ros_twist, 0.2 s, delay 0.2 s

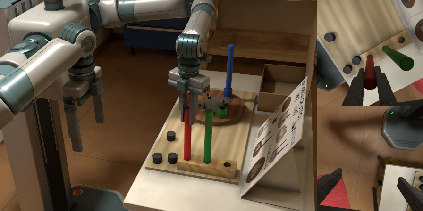R 331 -390 330, 0 1 -100, 2 100 1, 128. L 530 -71 209, 0 0 -100, 93 -38 0, 23. Base. Camera 776 -1236 944, -25 83 -50, 96 27 -2

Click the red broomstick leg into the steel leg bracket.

right_twist: {linear: {x: 0.000, y: 0.000, z: 0.000}, angular: {x: 0.00, y: 0.00, z: 0.00}}
right_gripper: {position: 0.128}
left_twist: {linear: {x: -0.004, y: -0.002, z: 0.094}, angular: {x: 0.00, y: 0.00, z: 0.00}}
left_gripper: {position: 0.000}
cmd_vel: {linear: {x: 0.000, y: 0.000}, angular: {z: 0.00}}
